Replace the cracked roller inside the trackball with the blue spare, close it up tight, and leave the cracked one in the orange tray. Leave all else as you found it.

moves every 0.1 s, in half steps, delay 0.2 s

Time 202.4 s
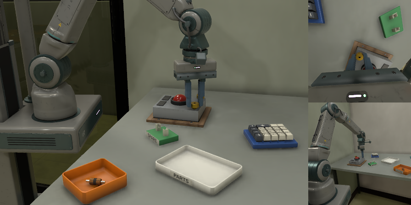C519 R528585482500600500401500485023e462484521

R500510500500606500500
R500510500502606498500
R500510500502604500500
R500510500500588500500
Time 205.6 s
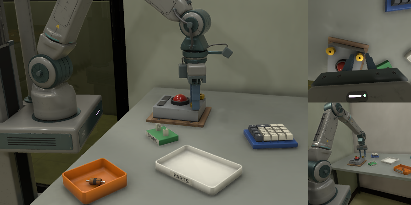C519 R528586482500600500500500400035e458483514

R498498500500396500500
R500498500498396500500
R500500500498396500500
R500500500500396500500
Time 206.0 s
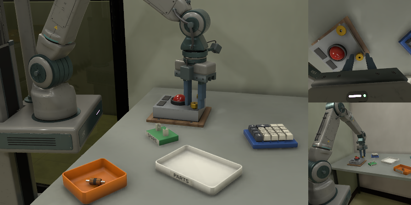C519 R528586482500600500578500437035e457483509

R500500498500398502500
R500500500498398500500
R500500500498396500500
R498498500500396500500
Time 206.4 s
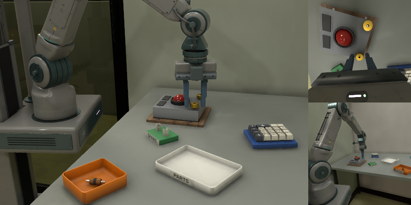C519 R528586482500600500599500510035e455483505

R500498500500398500500
R500500500500414500500
R500500500500436500500
R500500498500464500500
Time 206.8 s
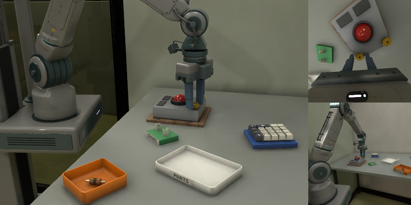C519 R528585482500600500564500576035e453484501

hold
hold
hold
R500500502500500500491
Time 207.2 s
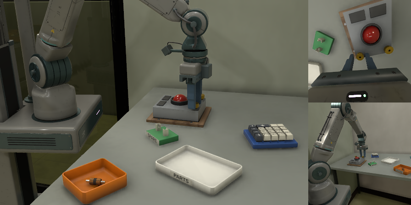C519 R528585482500600500545500589035e452484499

hold
R500500500500500500491
hold
R500500498500500500491
hold
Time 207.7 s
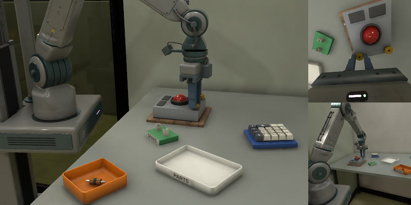C519 R528585482500600500545500589024e452484499

R500500498500514500500
R500500500500538500500
R500500500500566500500
R500500500500588500500
